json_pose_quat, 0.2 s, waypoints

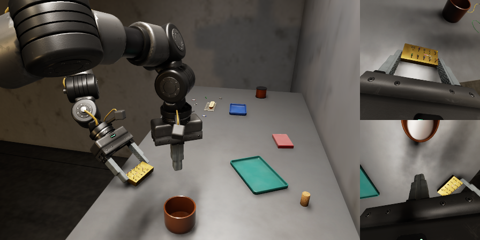R 578 -370 87, 0 0 -100, -98 18 0, 0. L 502 -252 25, 41 -65 -64, -84 -54 1, 80. Camera 333 -880 472, 40 81 -42, 89 -45 -1
{"right": {"position": [0.578, -0.370, 0.087], "rotation": [0.001, -0.642, 0.767, 0.001], "gripper": 0.000}, "left": {"position": [0.502, -0.252, 0.025], "rotation": [0.205, 0.796, -0.433, 0.370], "gripper": 0.080}}

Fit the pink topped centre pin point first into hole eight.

{"right": {"position": [0.578, -0.369, 0.087], "gripper": 0.001}, "left": {"position": [0.503, -0.253, 0.027], "rotation": [0.199, 0.802, -0.436, 0.357], "gripper": 0.070}}
